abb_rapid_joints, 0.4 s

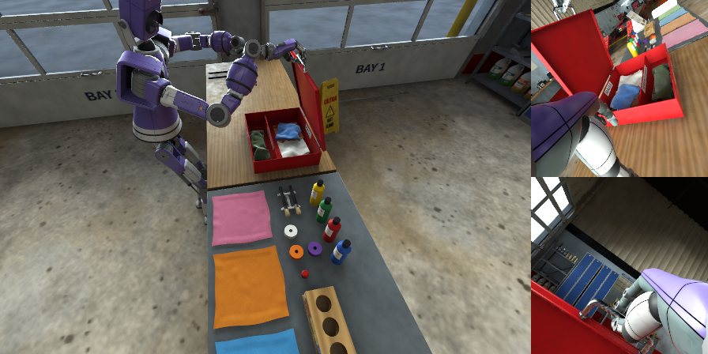R joints 73 25 -33 96 9 -65 37, 667 -154 1319, 72 0 -69, 69 0 72, 0, tips 16 43 122, 20 54 124, 4 53 124, -12 56 122. L joints 72 62 -63 96 101 -57 -36, 482 218 1062, 5 -9 -99, -50 86 -10, 53, tips 15 0 125, 15 -94 125, 6 -43 75, -10 -40 66. Torso joints 530. Base. Camera 338 -1125 1734, 10 64 -76, 98 -18 -2
T_ROB_R: MoveAbsJ [72.8,25.3,-33.5,95.5,8.9,-65.1,36.5], vmax, fine, tool0;
T_ROB_R: g_MoveTo 0.0;
T_ROB_R: Set_thumb [15.6,43.3,121.8];
T_ROB_R: Set_index [20.5,54.0,124.2];
T_ROB_R: Set_middle [4.0,52.7,123.9];
T_ROB_R: Set_ring [-12.2,55.8,122.0];
T_ROB_L: MoveAbsJ [71.7,61.6,-63.0,95.8,100.8,-56.6,-35.6], vmax, fine, tool0;
T_ROB_L: g_MoveTo 53.1;
T_ROB_L: Set_thumb [15.3,-0.5,124.8];
T_ROB_L: Set_index [14.7,-93.7,125.2];
T_ROB_L: Set_middle [6.3,-43.4,74.5];
T_ROB_L: Set_ring [-10.0,-40.0,66.1];
Set_torso [530.2];
Set_base [0.0,0.0,0.0];

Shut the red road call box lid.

T_ROB_R: MoveAbsJ [75.6,23.5,-34.8,87.9,9.0,-60.6,36.1], vmax, fine, tool0;
T_ROB_R: Set_thumb [18.5,65.6,110.8];
T_ROB_R: Set_index [20.1,43.0,119.9];
T_ROB_R: Set_middle [4.4,49.2,121.9];
T_ROB_R: Set_ring [-11.7,51.8,120.4];
T_ROB_L: MoveAbsJ [71.7,61.8,-62.9,96.0,100.8,-56.5,-35.5], vmax, fine, tool0;
T_ROB_L: Set_thumb [15.1,-0.1,125.1];
T_ROB_L: Set_middle [6.3,-43.2,74.5];
T_ROB_L: Set_ring [-10.0,-40.0,66.2];
Set_base [-27.3,0.1,-0.1];
